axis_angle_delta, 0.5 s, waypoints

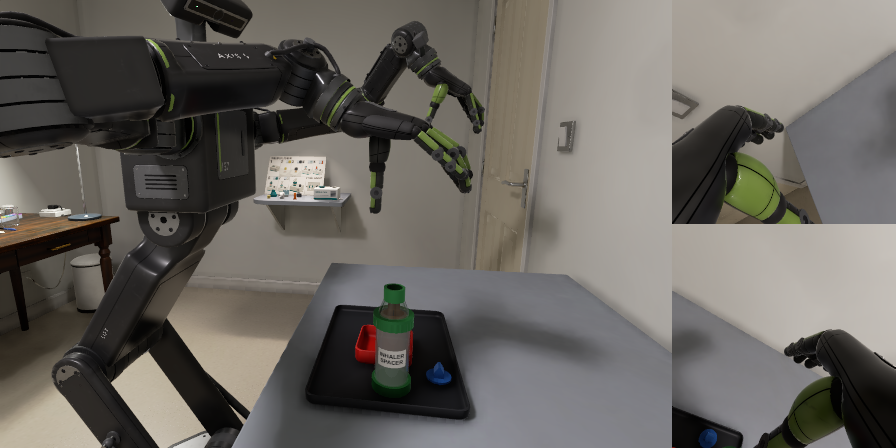R 473 -276 282, 30 3 -95, 95 -10 30, 96, tips 15 -12 123, 21 106 124, 4 106 125, -13 107 122, -28 104 102. L 575 139 387, 0 0 -100, -100 0 0, 96, tips 15 12 123, 21 -106 124, 4 -106 125, -13 -107 122, -28 -104 102. Base. Camera 435 -788 345, -13 97 -20, 99 14 0

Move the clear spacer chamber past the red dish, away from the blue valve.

right position: -6.1 -2.0 -3.9; rotation: 0.09 0.57 -0.81 32.1; thumb: 0.0 0.0 0.0; ring: 0.0 0.0 0.0
left position: 0.0 0.0 0.1
base: 0.0 0.0 0.0
